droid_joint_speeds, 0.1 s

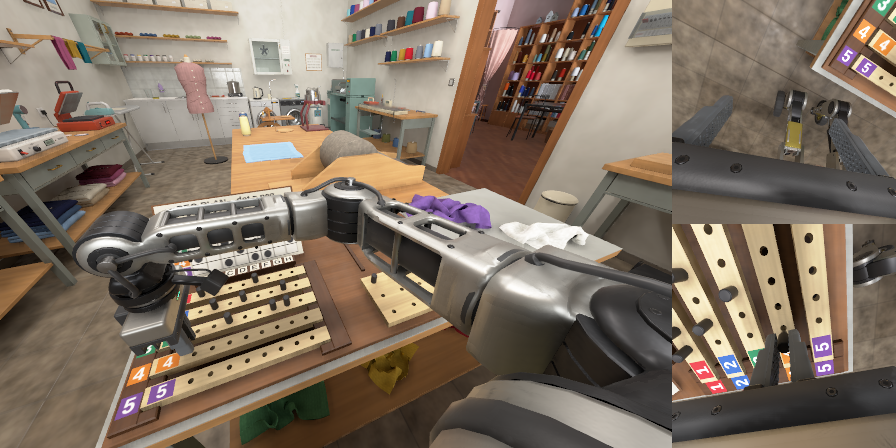R joints 83 9 -85 87 -97 93 3, 427 29 69, 0 0 -100, -97 26 0, 12. L joints -29 129 39 127 120 -74 55, 333 228 183, 0 0 -100, 0 -100 0, 110. Torso joints 345. Base. Head -36 33. Camera 112 -52 438, 68 -49 -55, -59 -81 0

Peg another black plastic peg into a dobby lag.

[-0.08, 0.03, -0.03, -0.02, -0.04, -0.07, -0.04, 1.00, 0.00, 0.00, 0.00, 0.00, 0.00, 0.00, 0.00, 0.00, 0.000, 0.000, 0.000, 0.00, 0.00, 0.00]
